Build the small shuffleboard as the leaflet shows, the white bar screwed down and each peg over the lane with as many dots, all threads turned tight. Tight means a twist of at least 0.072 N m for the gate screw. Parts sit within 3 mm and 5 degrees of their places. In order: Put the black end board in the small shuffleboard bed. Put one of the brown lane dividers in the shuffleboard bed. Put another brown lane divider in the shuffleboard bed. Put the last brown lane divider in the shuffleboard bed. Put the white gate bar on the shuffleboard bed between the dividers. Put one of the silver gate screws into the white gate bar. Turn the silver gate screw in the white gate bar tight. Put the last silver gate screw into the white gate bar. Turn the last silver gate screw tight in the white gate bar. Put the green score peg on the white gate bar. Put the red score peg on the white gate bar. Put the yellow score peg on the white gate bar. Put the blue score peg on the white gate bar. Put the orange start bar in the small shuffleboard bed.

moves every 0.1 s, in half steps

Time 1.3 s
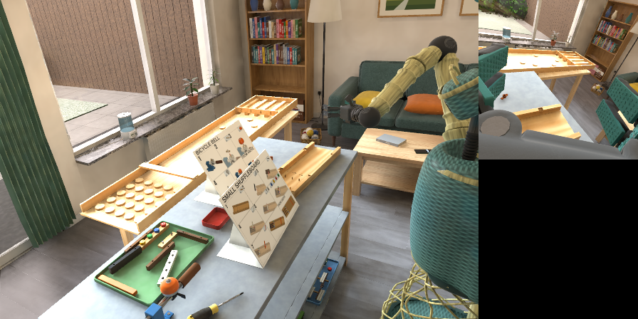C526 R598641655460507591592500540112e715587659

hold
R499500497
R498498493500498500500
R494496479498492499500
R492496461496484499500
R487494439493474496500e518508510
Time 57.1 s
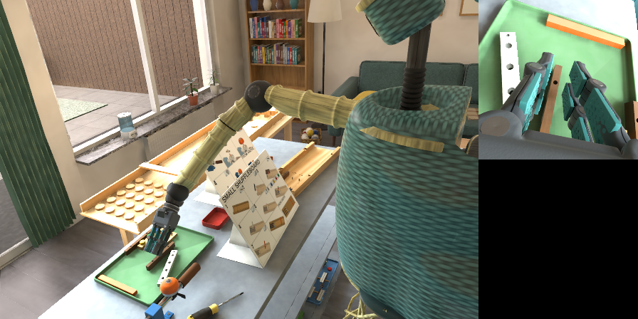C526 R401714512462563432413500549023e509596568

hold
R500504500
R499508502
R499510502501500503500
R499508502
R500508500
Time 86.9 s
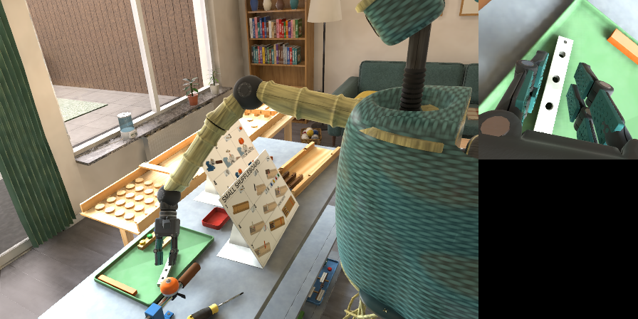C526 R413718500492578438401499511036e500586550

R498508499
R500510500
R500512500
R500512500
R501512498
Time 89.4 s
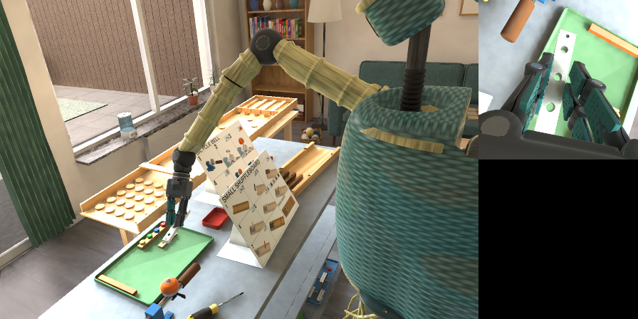C526 R426684516479583448406498535023e517551556

R569428584511532493500
R572436587511532493500
R573440592511532493500
R574444594509530492500
R574444594509530492500
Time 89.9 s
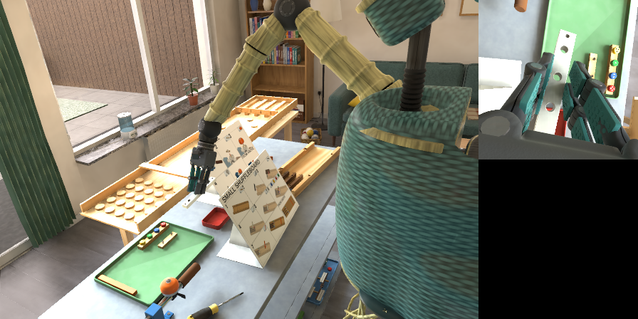C526 R446667541470588463421499561023e538526556

R576448595507530492500
R576450595507530492500
R576452595506530494500
R576454595504530495500e566452493
R580458596504532495500e563458494
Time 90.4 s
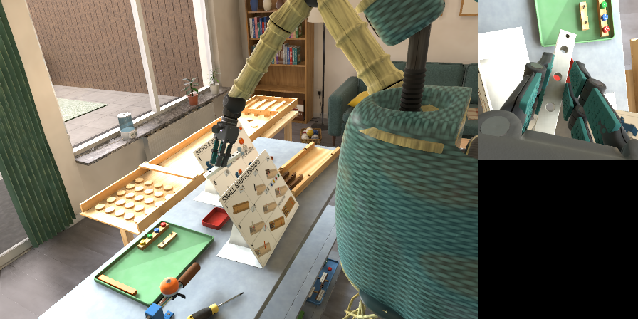C526 R467653566466591476441499581023e557510554

R579462598504534495500e558462490
R579464598502538494500
R580468596501542496500
R579474592501546498500
R580480594502550501500
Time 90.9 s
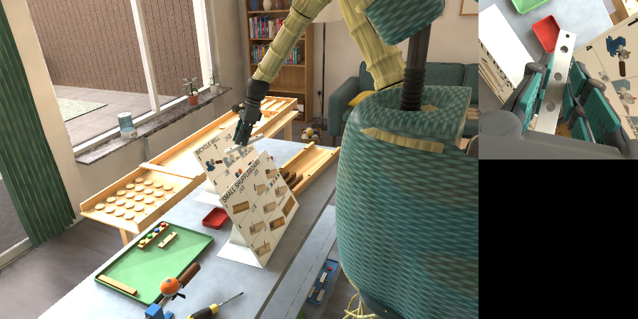C526 R489645593461592491477500597023e573501552

R581488591502552501500
R580496588501556503500
R579506586501556503500
R581514586503556505500
R581528586504554506500
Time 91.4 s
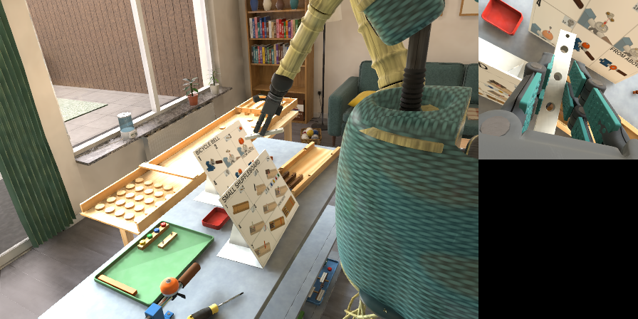C526 R511646617458590513528500596023e584498555

R582542582504552506500
R574554575506542508500
R564564566506532508500
R561568558506524506500
R553572549506516506500e607580601
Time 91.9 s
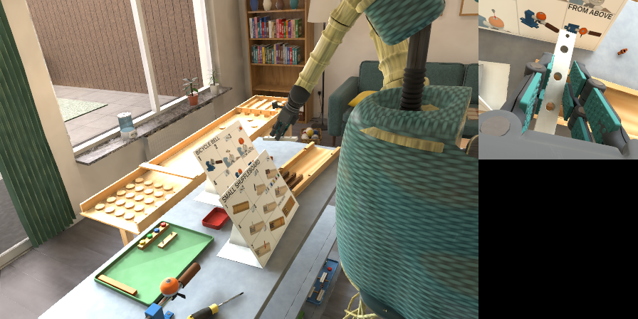C526 R529662635458586530557499582023e606510577

R545572542508510509500e600586592
R545584542508506509500e588598589
R545598542508502509500e581610586
R542610539508500509500e582624582
R537614535508498509500e585634575
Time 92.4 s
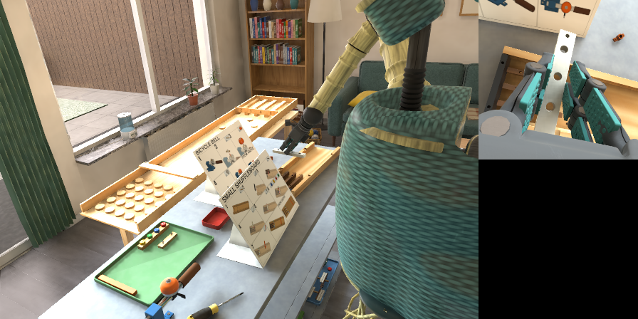C526 R541687647452580536560499580023e630538601

R530608525506498506500e576632561
R521600518505498504500e557622549
R512582508503498503500e537596534
R506560502
R503536499
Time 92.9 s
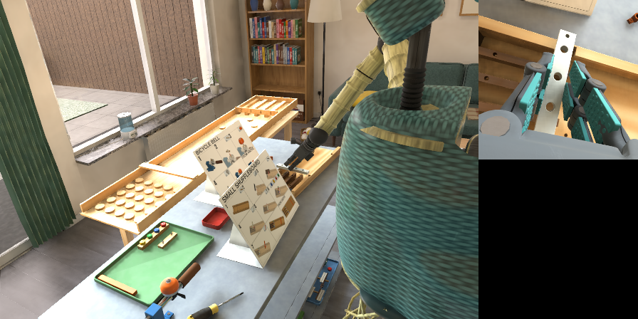C526 R545710651449578538559499581023e642566613

R501516498
R499504496
R499502496
hold
hold
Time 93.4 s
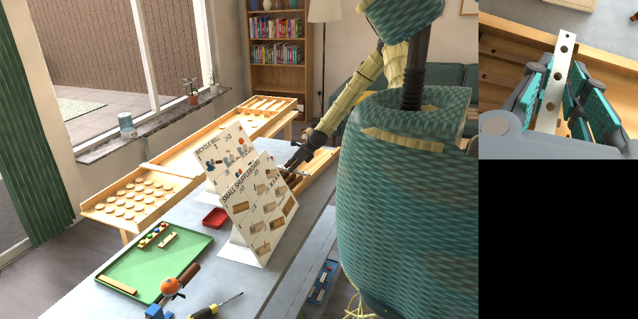C526 R545711650449577538558499581023e643568614

hold
R505502504503498497500
R506502506507498492500
R506500506510500491500
R505500504512500489500
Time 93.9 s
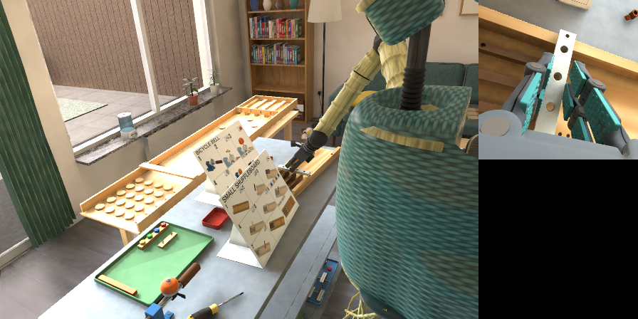C526 R547712652453578542558491581023e639566614

R504502501510500491500
R502506501
R498506499501498498500
R496504501
R497504501500498500500
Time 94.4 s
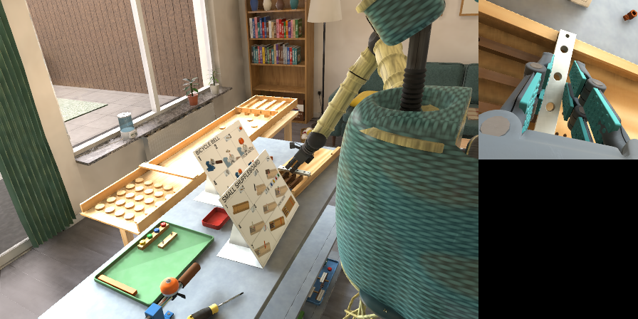C526 R547714652455578543556487582023e634566614

R498504499501498503500
R497502497503500505500
R497502495501502503500
R499504497497504503500
R500506500489502509500
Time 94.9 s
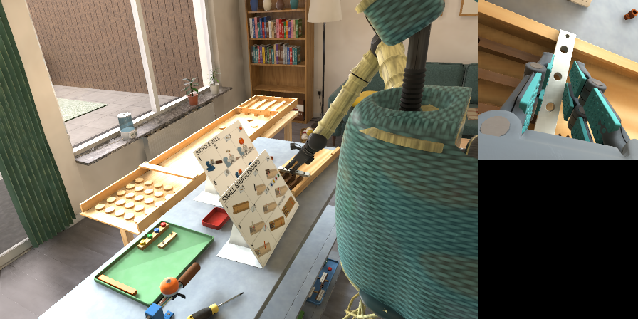C526 R546714652454577543558489581023e637568615

R504506501485500512500
R505508504488500511500
R501506503494500506500
R498498499501500498500
R497498497
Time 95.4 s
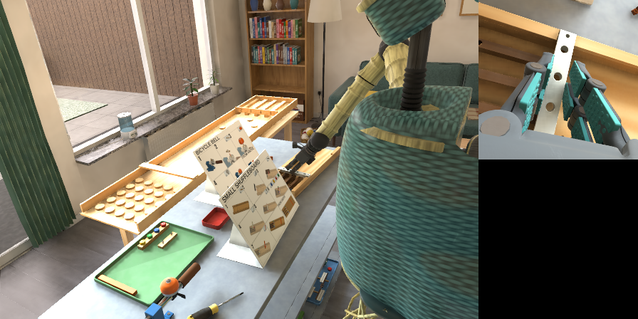C526 R547715653449577538558498581023e645573615

R499498497503500499500
hold
hold
hold
R498500499501500498510
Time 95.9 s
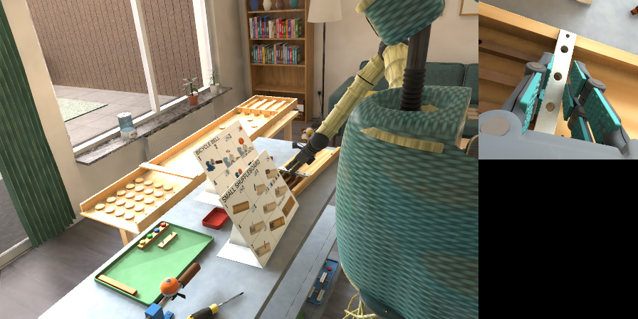C526 R547715653449577538558498581023e645573615

R501498498503500499509
R501498498
hold
R498498499
hold
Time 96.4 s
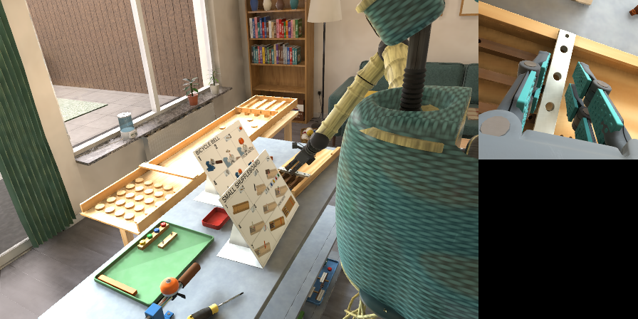C526 R547715653450577539558496581032e644573615

hold
R501498498
hold
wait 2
R499498497
R497498495
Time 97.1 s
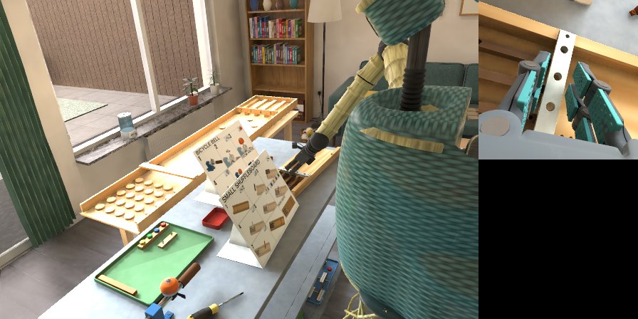C526 R547715652450577539558496581032e644572615

hold
hold
R500494500
R500488500
R501476498
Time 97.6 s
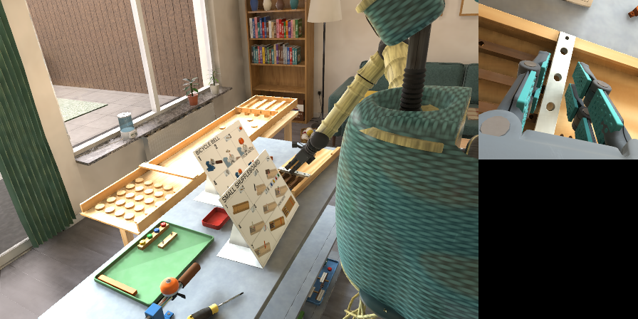C526 R547714652450577539558497581032e644571614

R499458497500500500489
R491434495500504500500
R482414490501510503500
R468398481503520503500e458404467
R457392471503528503500e432394463
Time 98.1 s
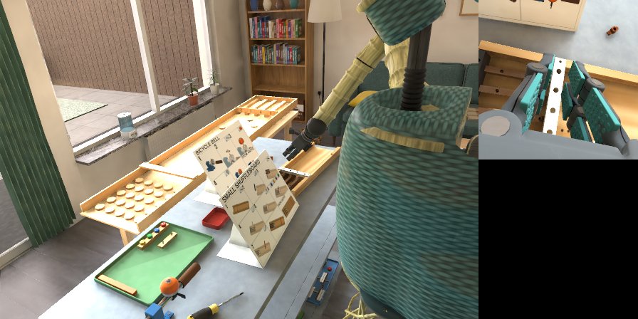C526 R542692649452575545566497575021e640554608

R441390463506532502500e413394456
R434396457506536502500e400400452
R428402451506538502500e388402444
R425406447504536501500e379406434
R420416442502532501500e372410421
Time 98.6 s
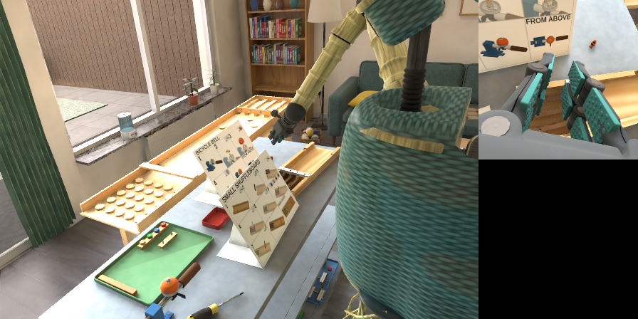C526 R524665637468572561587497549021e614527594

R415422438500528500500e374418411
R412430430496524499500e380428405
R409438425494520498500e387438403
R408452423492516497500
R405464420489512496500
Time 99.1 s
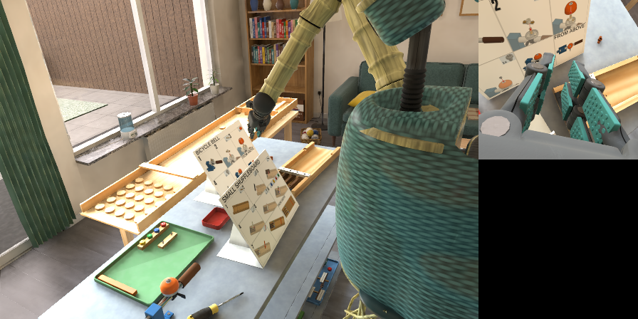C526 R499648616481576562595498531021e582508569

R403482417487506496500
R402496414484504497500
R402514414484502497500
R405530418482500496500
R407544418482498496500
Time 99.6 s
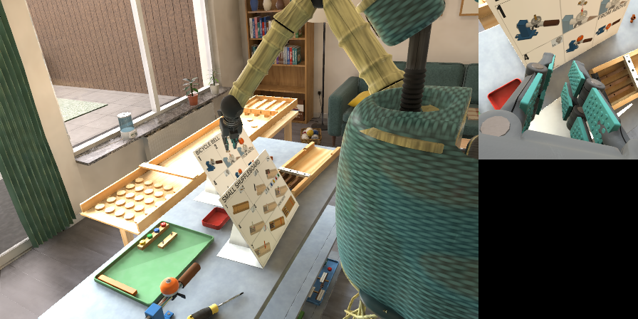C526 R473651593487585551596498529021e562511560

R410554421482498496500
R414562423482498496500
R415566425482496496500
R415570427482496498500
R417570428482496498500e427576509
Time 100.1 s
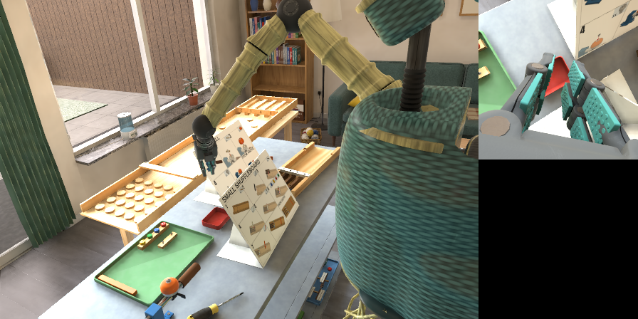C526 R449669571490593536595498531021e541528563

R417572428480496496500e428580507
R417572428480496496500
R415570427480496496500
R415568427480496496500
R415568427480496496500
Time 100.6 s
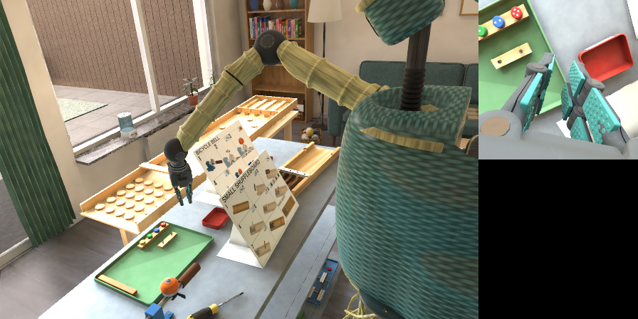C526 R426688550495598518594498534021e521553563

R417568428482498496500
R420572431482498496500
R424576437482498496500
R439578450485498499500
R456578466491498501500
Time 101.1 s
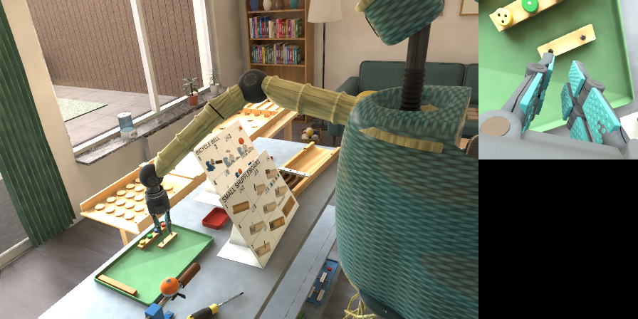C526 R406708533500600502593499536021e505583557

R476564484496498501500
R491546495
R499528504
R501512504
R501504503
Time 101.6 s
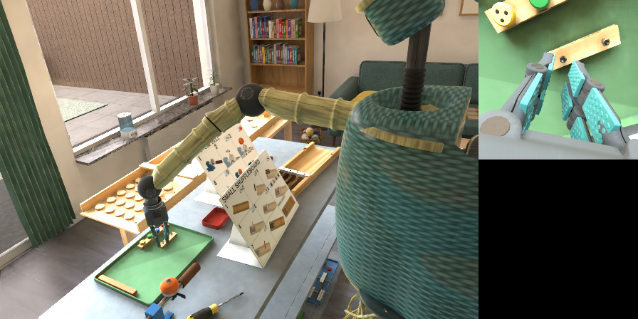C526 R404718531500600501593500536021e502594555

hold
hold
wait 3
R501500503
hold
hold
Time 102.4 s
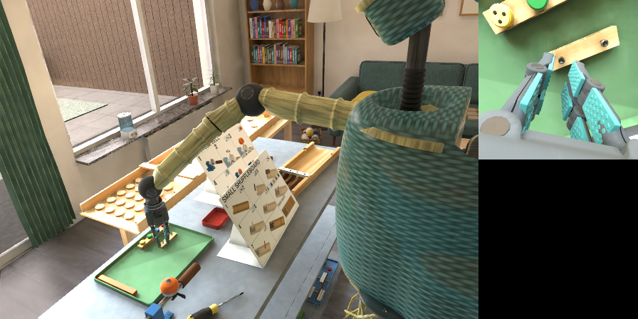C526 R404718532500600501593500536021e502594555

hold
R500502500
R500506500
R500510500
R500512500
R500512500
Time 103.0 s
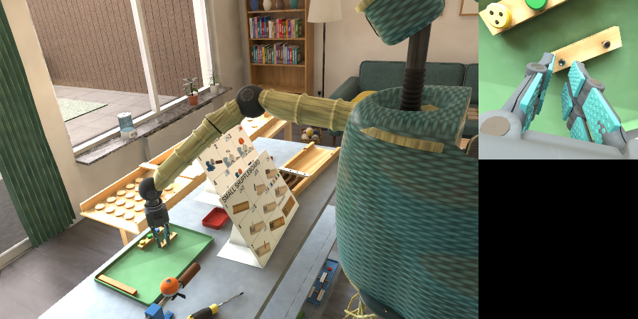C526 R404720532500600501593500536021e502596555

R500510500
R500508500
hold
hold
R500498500497500501479
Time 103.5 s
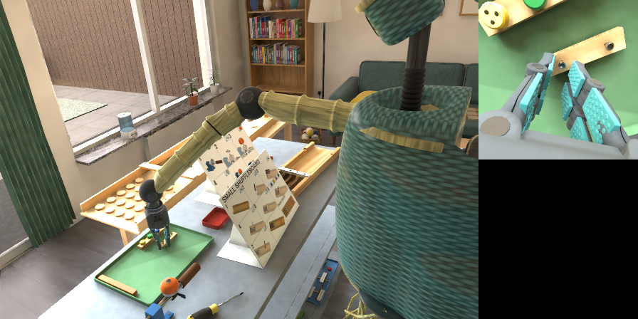C526 R404722532500600501593500536021e501597555

hold
R500500500500500500500
hold
hold
hold
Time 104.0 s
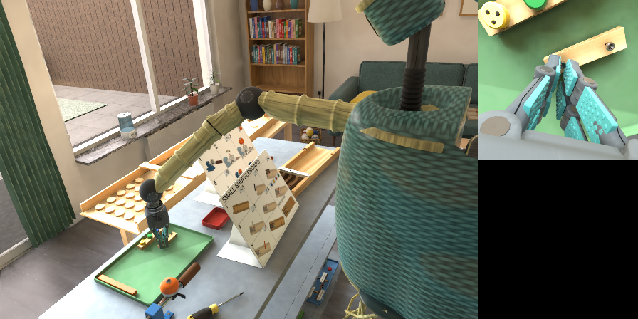C526 R404722532500600500593500536007e502597555

hold
R500496500
R500492500e497490495
R500476500
R504458501
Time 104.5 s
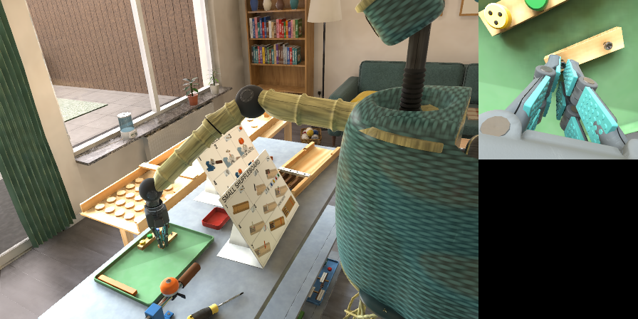C526 R404719532499600500593500536007e502595555

R516438510502494501500
R530424523504486501500
R552420541506474502500
R572424556506466502500
R582432563506460502500
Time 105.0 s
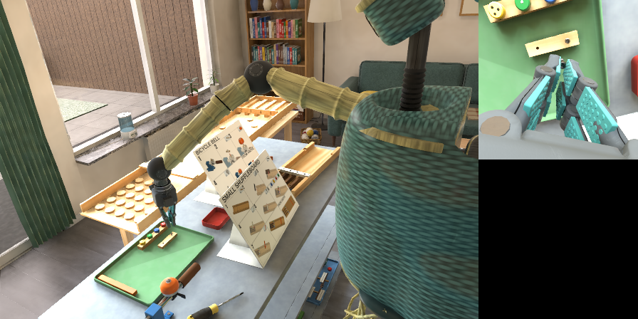C526 R415700540496600504585501552007e513575565

R587438569506456502500
R590442570505454504500
R590442570503454503500e599440569
R589444568504456501500e602450566
R587442567502454501500e612462569
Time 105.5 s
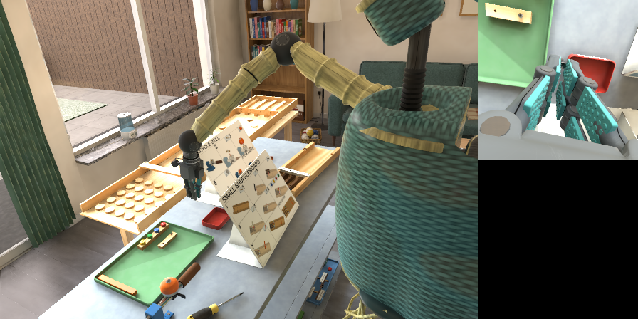C526 R436685557490599507559501581007e539557585

R587440567500454500500
R587438569500454500500
R587438567499452497500
R585438567499452496500
R583438568499452496500
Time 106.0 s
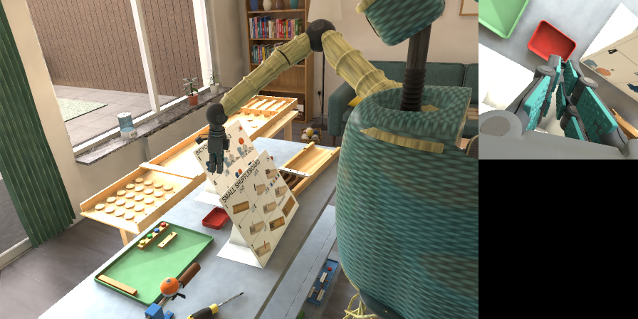C526 R463667578487599502515500599007e573552602

R583440568499450496500
R583444568499448496500
R584446570500448494500
R581452572500446494500
R580458571500444494500
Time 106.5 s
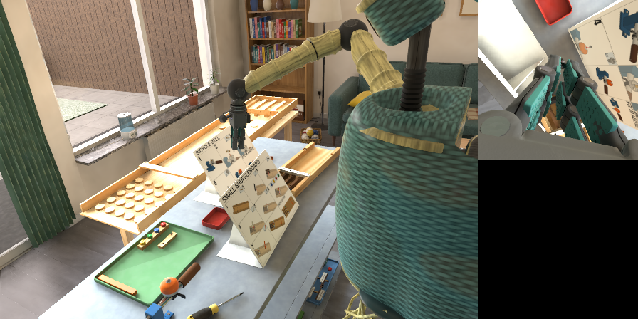C526 R486651597490599497466500594007e605557612

R581466573500442494500
R581474573501442496500
R580488571501440496500
R580498569503438497500
R580512565503438497500
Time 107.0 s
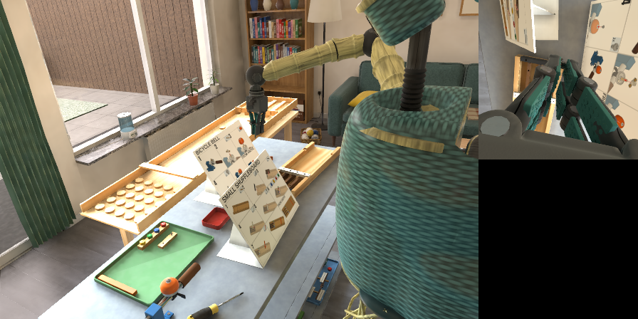C526 R508646617495600495421500562007e629566615

R581524561503436497500
R581538555503436497500
R580550550503438499500
R580560544503440499500
R580568537503440499500
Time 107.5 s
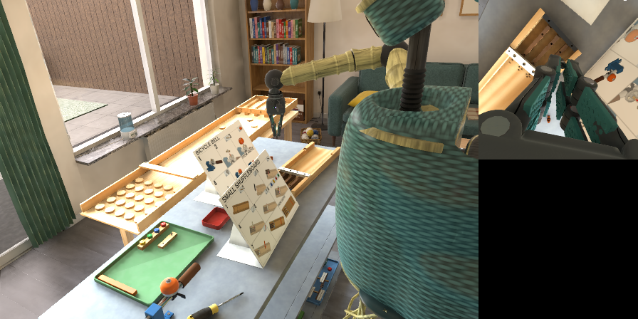C526 R530657632499600496400500507007e648580616

R578578532503442499500
R575584527503444499500
R572588524504446501500
R571592522504450501500
R566598518502454501500
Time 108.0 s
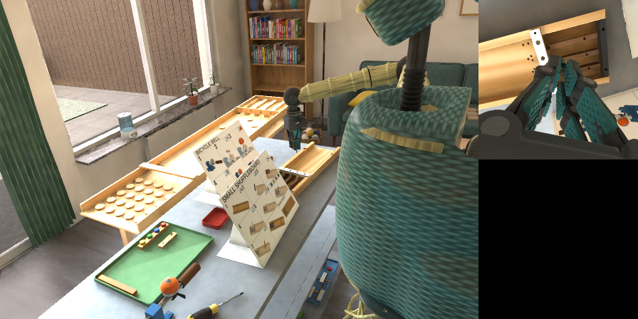C526 R551681640501600499410500456007e664596613

R557604513502458501500
R543596510504468501500
R532586506502478501500
R518566502502488501500
R506546500502494501500
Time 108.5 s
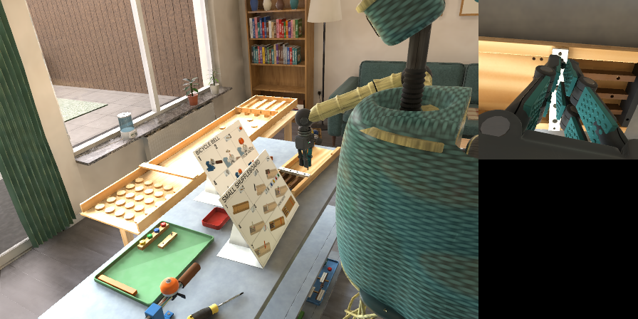C526 R562706643501600500425501433007e668603612

R501526498
R499510497
hold
hold
hold
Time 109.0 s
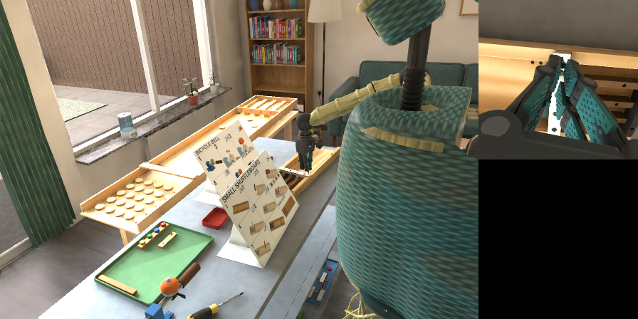C526 R562710643501600500426501433007e667602612

hold
hold
R500504500499500502500
R500506500
R499508497
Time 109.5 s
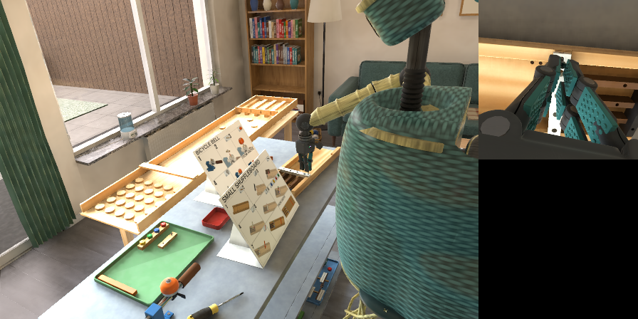C526 R562711643500600500426500433007e667603612

R499508497
R499508497
R499506497
R500508500
R500508500
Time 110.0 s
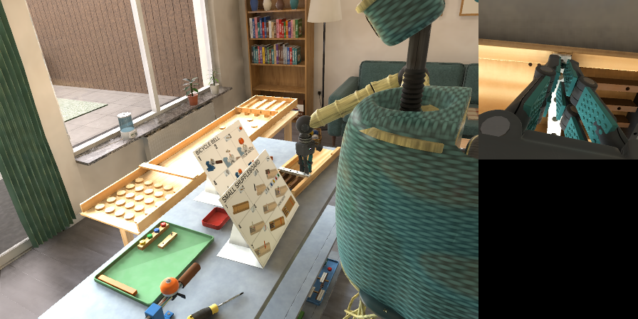C526 R562713643500600500426500433007e666602613

R498508499
R499506497
R501504498
hold
hold
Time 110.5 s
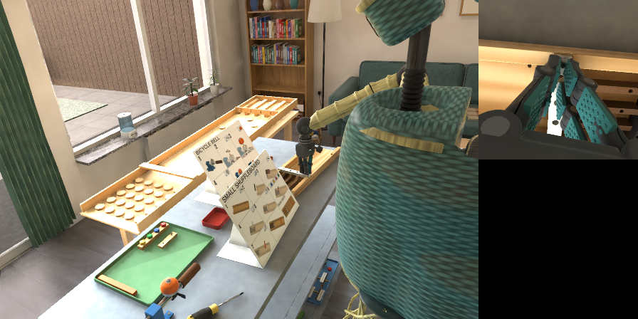C526 R562715643500600500426500433008e665602613

R506500502500544500500
R511500504502588501500
R514500503503602499500
R515500501501604498500
R513500498499602497500
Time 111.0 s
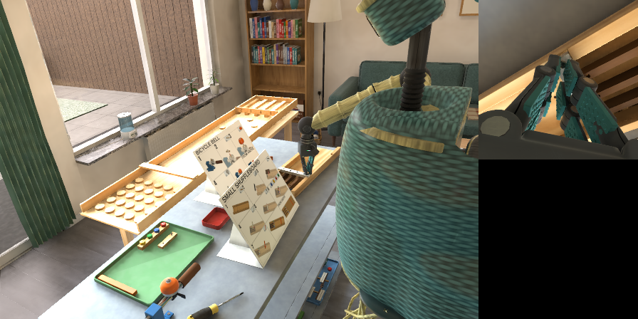C526 R565715644500600501400500499008e668604612

R513500494501602498500
R511500491501600498500
R510500491500598500500
R508500488500598500500
R504500487501598498500
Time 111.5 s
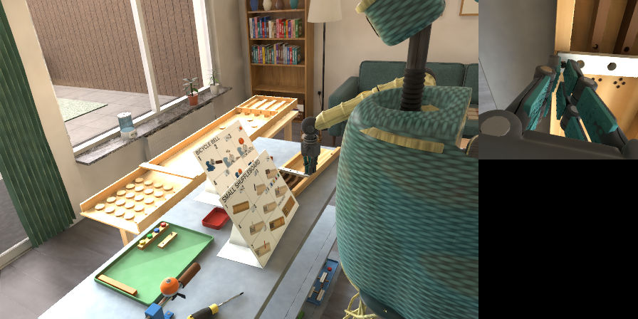C526 R568715643500600501441499581008e673606610

R503500486499598497500
R499500485500600500500
R497500484500600500500
R494500485500600500500
R492500487500598500500
